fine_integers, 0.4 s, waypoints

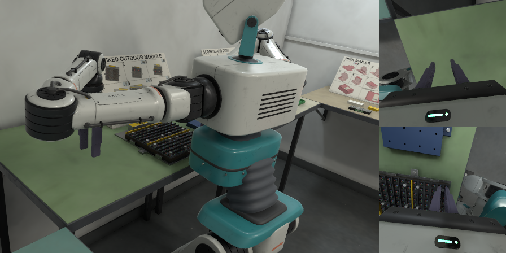R 277 -115 42, 0 0 -100, -99 -14 0, 12. L 300 360 91, 0 0 -100, 99 14 0, 50. Base. Camera -501 755 551, 66 -65 -38, -66 -74 13
27709,-11543,4186,23725,-20579,5,1184,29976,36020,9073,20580,23714,42,4991,0,0,0

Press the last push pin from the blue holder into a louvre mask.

27558,-10560,7642,23740,-20595,19,5178,29973,35994,9056,20584,23708,7,4991,-1,0,1
